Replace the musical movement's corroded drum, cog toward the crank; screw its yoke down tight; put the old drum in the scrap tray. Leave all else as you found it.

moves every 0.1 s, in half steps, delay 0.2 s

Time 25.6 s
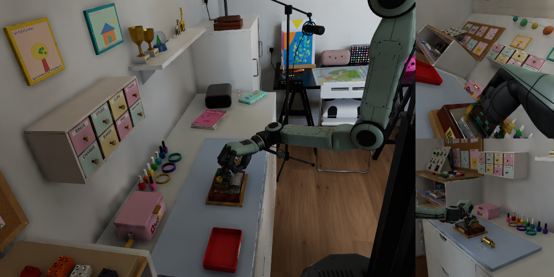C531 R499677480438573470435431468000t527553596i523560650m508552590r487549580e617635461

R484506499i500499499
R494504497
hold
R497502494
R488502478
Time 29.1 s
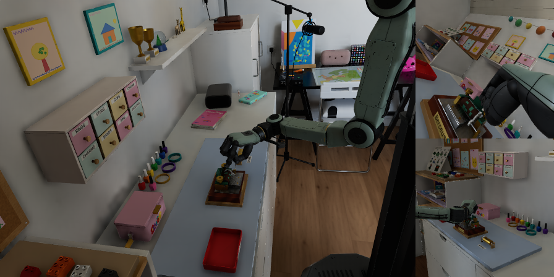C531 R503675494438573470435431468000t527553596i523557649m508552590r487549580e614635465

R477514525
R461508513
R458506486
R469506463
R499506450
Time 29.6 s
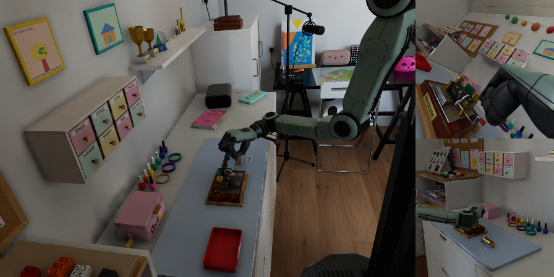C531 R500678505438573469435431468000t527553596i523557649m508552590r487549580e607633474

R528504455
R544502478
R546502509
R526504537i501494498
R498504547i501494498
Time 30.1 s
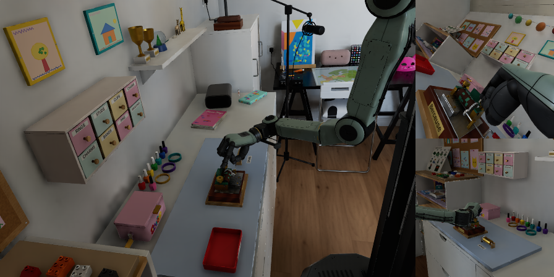C531 R501678496439573470434432467000t527553596i522562650m508552590r487549580e611634468

R470504535i501496499
R455506513
R458508483
R470508462
R499508450i500501500
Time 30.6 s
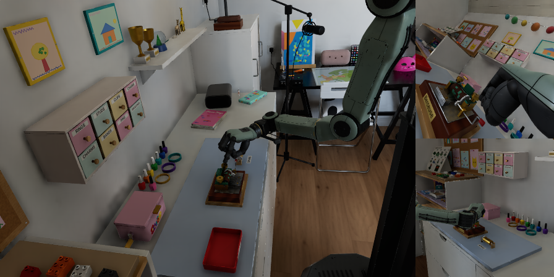C531 R501677504438573469435431468000t527553596i524556649m508552590r487549580e607633474

R526508454i500498499
R543504480i500496499
R546502509i501490497
R527502536
R499504548
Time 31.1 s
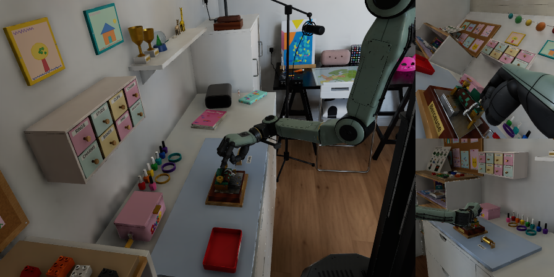C531 R501678496439573470434432468000t527553596i522564651m508552590r487549580e611634468

R472506537
R454508515i501495498
R457508485
R470510462
R501504449i499502501
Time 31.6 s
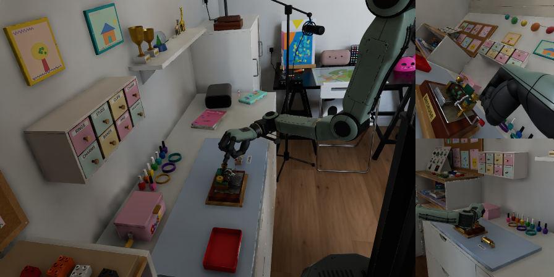C531 R500677505438572469435431468000t527553596i523556649m508552590r487549580e607633474

R530506446
R545502471i501495498
R548502506i501491497
R527504538i501491497
R498504552
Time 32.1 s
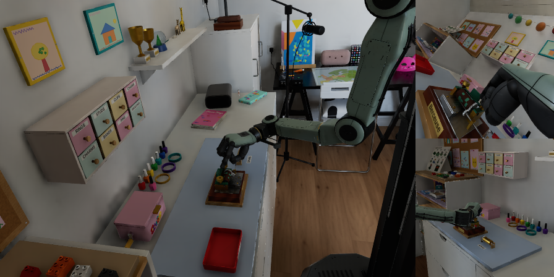C531 R501678496439573470434432467000t527553596i522562650m508552590r487549580e611634468

R469502542
R454502515i500499500
R458500481i500501500
R473500456i500502501
R501500449i499507503
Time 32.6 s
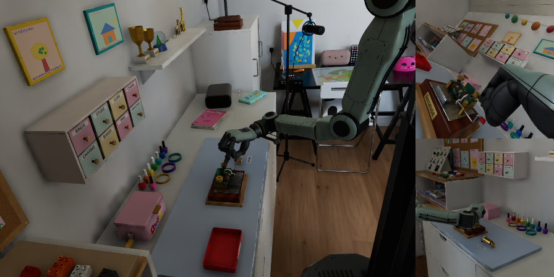C531 R500678505439573470435432468000t527552597i524553647m508552590r487549580e607633474

R527508444i498509504
R544512459i499503501
R549516480i500497499
R532518497i501496499
R510516512i501492498
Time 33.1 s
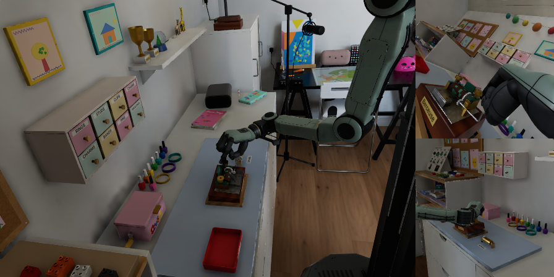C531 R500676501438573471434431469000t527553596i522565651m508552590r487549580e610634470

R482512511i501491498
R465504506i501492498
R475500501i501492497
R493498499i501492497
R503498497
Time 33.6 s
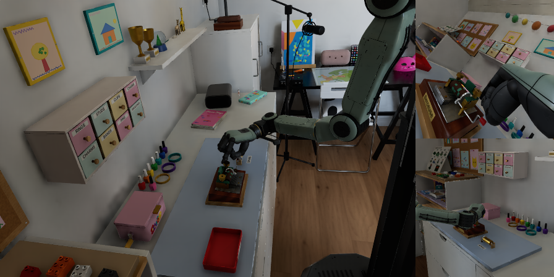C531 R499678504439573470434432468000t527553596i523560650m508552590r487549580e607633474

hold
R501500496
hold
R500500492
R490498475i500498499
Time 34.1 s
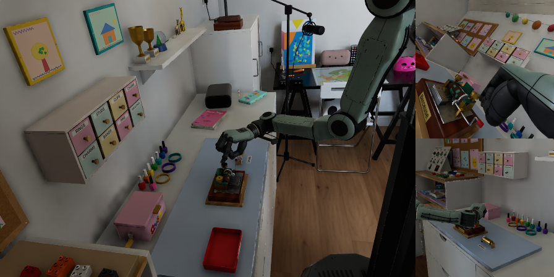C531 R499678505439573470434432468000t527552597i524555648m508552590r487549580e606633475

R486498460
R504500452
R529504448i500499500
R546504474i500498499
R550502505i501495499
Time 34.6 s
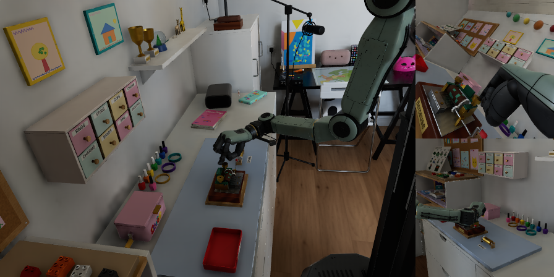C531 R496677500439573470434432468000t527552597i523559649m508552590r487549580e607634472

R535496518i501495498
R515490516i501496498
R497478506501508493500i500498499
R489470498505516486500i500499500
R488472492508524480500i500500501
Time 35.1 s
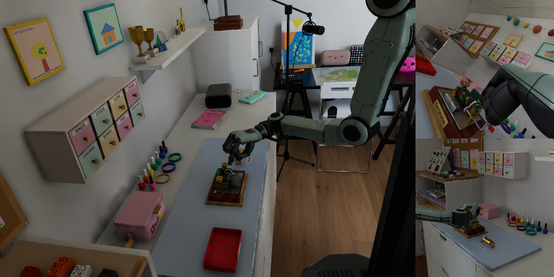C531 R506676499439573470434432468000t527553596i524555648m508552590r487549580e613635467

R488478495509532476500i500502501
R487482499509536473500i500502501
R487484502507534474500
R486486501505532477500
R486486498503530479500
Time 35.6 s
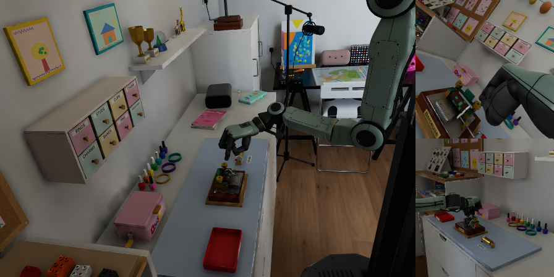C531 R503670499451586489416449483000t527553596i524557649m508552590r487549580e620635459

R490486499502528480500
R492488500501524482500
R493494502500516489500
R496498502
hold
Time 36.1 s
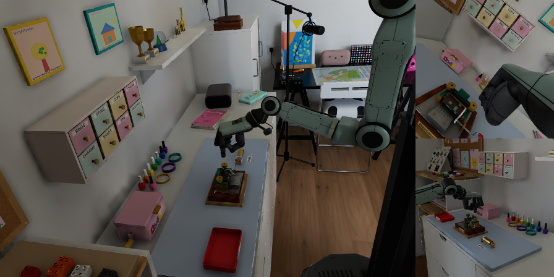C531 R500667500469595502405468506000t527553596i524557649m508552590r487549580e620635459

R501500499500500500500
hold
hold
Rt500500505i499506502m500500502
Rt498496526i499525505m499503518
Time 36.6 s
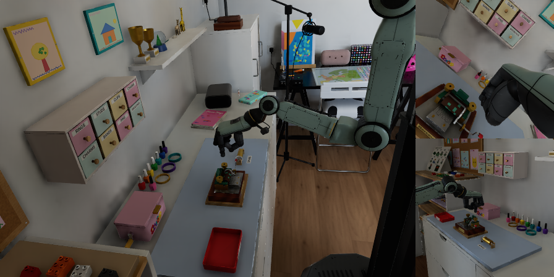C531 R500666500470595503405470509000t527553596i524557649m508552590r487549580e620635459

Rt495472548i501544505m498518543
Rt493444545i504551500m499555554
Rt495440524i506541496m501567539
Rt498464504i507525495m502548515
Rt499484497m502525501
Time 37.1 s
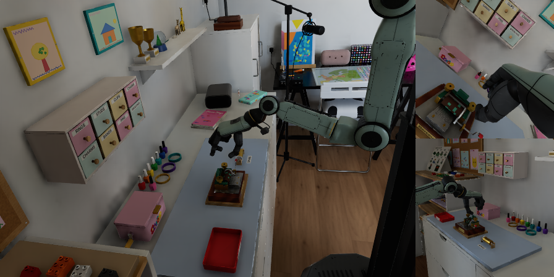C531 R500666500470595503405470509064t521514649i525608653m506587644r487549580e620635459

hold
hold
Ri500501500
Rt500499500
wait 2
R499502499498518496500t500507501i500497501m500497500
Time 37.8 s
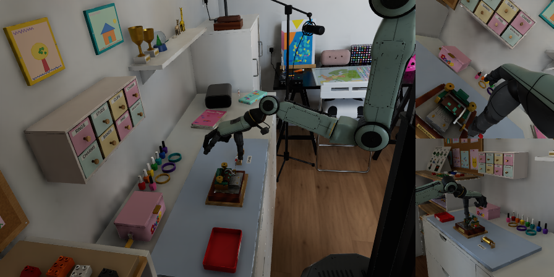C531 R500666500470595503405470509115t519487647i531626649m508625650r487549580e620635459

R497504497498534493500t500511501i500494501m500493500
R498502496500540492500t500512501i500491501m500490501
R498502496498542493500t500510500i500490500m500489500
R497504497498542493500t500510500i500490499m500489500
R496504499498544493500t500511500i500490500m500489500
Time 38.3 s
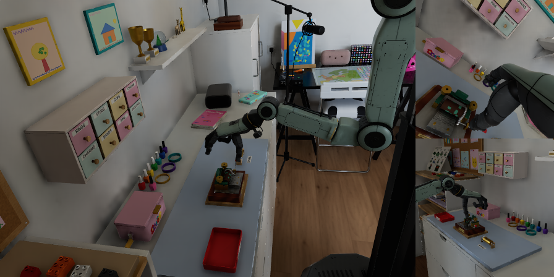C531 R500667499477597508409476533099t520499649i531617650m508617650r487549580e621635459

R496504499495548493500t500511500i500490500m500489500
R497504497495550493500t500511500i500490500m500489500
R496504499495554493500t500510500i500489500m500489500
R496506499491564492500t500510500i500489500m500489500
R494506497488572492500t500509500i500489500m500489500
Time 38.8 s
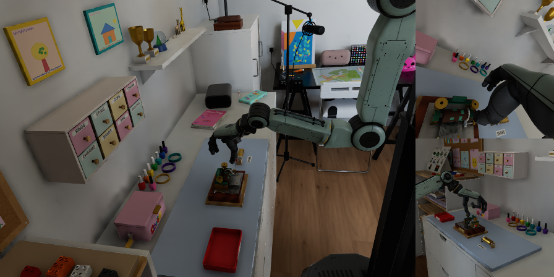C531 R500669499488599512432483571066t519515649i531600650m508599650r487549580e615635460

R494508497487576493500t500509500i500489500m500489500
R496510499486578495500t500507500i500495500m500495500
R499516499487574496500t500502500i500495500m500496500
R500522500489564498500t500499500i500499500m500499500
R500530500493540499500t501507499i500494499m500495499r500500499
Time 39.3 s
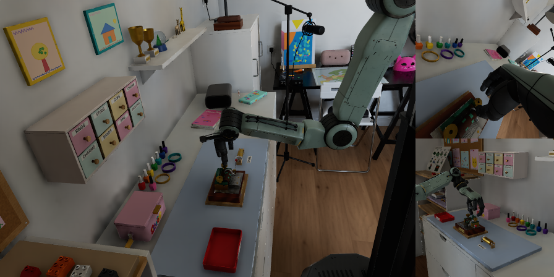C531 R499671498499600505494495600038t519528649i531586650m508585650r487549580e593631461

R500534500496514499500t500501500i500498500m500499500r499500500
R500522500t500505499i500497499m500498499
Rt499498500i500501500m500502500r500500501
hold
hold
